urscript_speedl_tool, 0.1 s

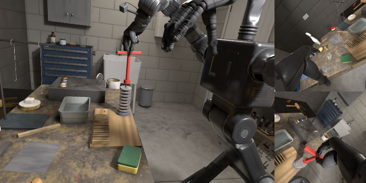R -28 85 822, 2 100 2, -52 -1 86, 9, tips 15 33 124, 23 57 125, 6 56 125, -10 43 56, -22 42 51. L 124 18 408, 0 100 1, 98 0 18, 96, tips 15 12 123, 21 -106 124, 4 -106 125, -13 -107 122, -28 -104 102. Base. Camera 411, 4 32 95, 99 -12 0

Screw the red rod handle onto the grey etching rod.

speedl(in_tool([0.000, 0.000, 0.000, 0.07, 0.10, 0.00]), a=5) # right
rq_move(255) # right
set_thumb([0.000, 0.000, 0.000]) # right
set_index([0.000, 0.000, 0.000]) # right
set_middle([0.000, 0.000, 0.000]) # right
set_ring([0.000, 0.000, 0.000]) # right
set_little([0.000, 0.000, 0.000]) # right
speedl(in_tool([0.000, 0.000, 0.000, 0.00, 0.00, 0.00]), a=5) # left
rq_move(0) # left
set_thumb([0.000, 0.000, 0.000]) # left
set_index([0.000, 0.000, 0.000]) # left
set_middle([0.000, 0.000, 0.000]) # left
set_ring([0.000, 0.000, 0.000]) # left
set_little([0.000, 0.000, 0.000]) # left
set_base([0.000, 0.000, 0.00])
